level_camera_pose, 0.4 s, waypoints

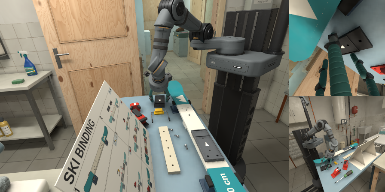R 63 443 868, 6 82 57, -8 57 -81, 85. Base. Camera 471, -3 45 89, 100 7 0
R516611467506582557492557419085 B500500500

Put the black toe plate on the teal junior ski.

R516611467506582557492558419061
